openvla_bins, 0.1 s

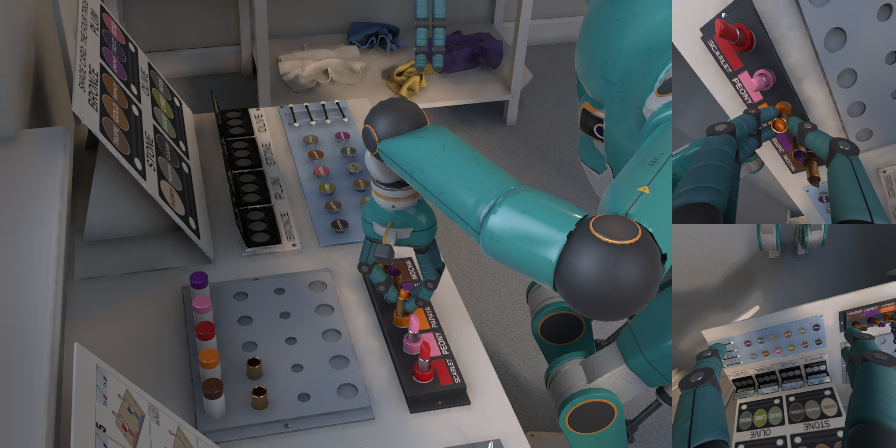R 124 -262 1282, 0 80 60, 0 60 -80, 126, tips 0 -75 146, 12 74 147, -12 74 147. L 81 87 1147, 7 81 58, -94 -14 30, 9, tips 0 11 146, 12 -14 147, -12 -14 147. Camera 816, 0 -80 -60

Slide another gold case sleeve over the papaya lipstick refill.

128 128 128 128 128 128 255 128 128 128 128 128 128 128 128 128 128 129 129 128 128 128 0 128 128 128 128 128 128 128 128 128
